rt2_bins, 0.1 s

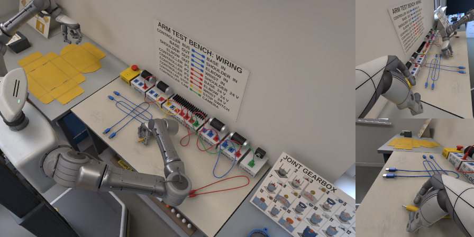R 473 -116 810, -47 16 -87, 32 95 0, 10, tips 17 32 122, 18 70 124, 7 47 80, -11 43 72. L 523 423 1121, -25 -23 -94, -67 74 0, 10, tips 17 -32 122, 18 -70 124, 7 -47 80, -11 -43 71. Base. Camera 8 -815 2058, 45 42 -79, 68 -73 0

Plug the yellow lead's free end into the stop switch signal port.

0 128 128 127 128 128 128 230 128 128 128 128 128 128 128 128 128 128 128 128 128 128 128 128 128 128 231 128 128 128 128 128 128 128 128 128 128 128 128 128 128 128
